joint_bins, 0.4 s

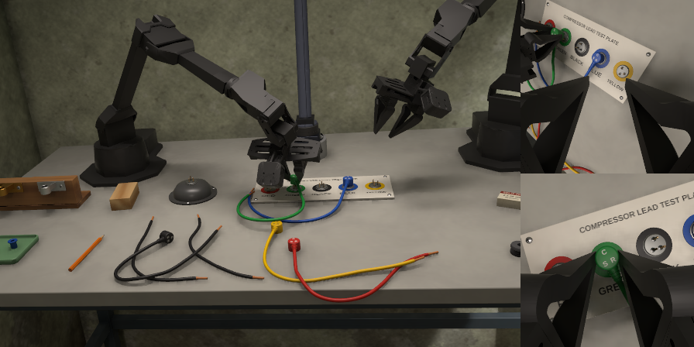R joints 58 37 77 29 77 63, 230 -18 34, -47 13 -87, 24 97 1, 21. L joints 46 -11 126 31 52 51, 230 177 131, -10 -48 -87, -40 83 -40, 36. Camera 1382 81 511, -92 -14 -37, -11 99 -9

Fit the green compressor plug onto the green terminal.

128 129 128 129 128 127 43 128 128 128 128 128 128 139
